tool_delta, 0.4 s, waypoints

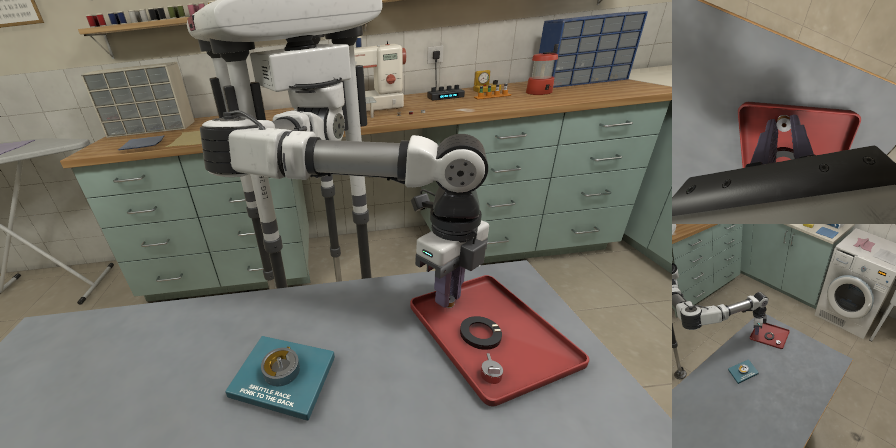R 145 401 449, -1 100 -1, 80 1 59, 19. Camera 1275, -5 49 87, 100 10 0

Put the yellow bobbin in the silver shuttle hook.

R505480469500500500481
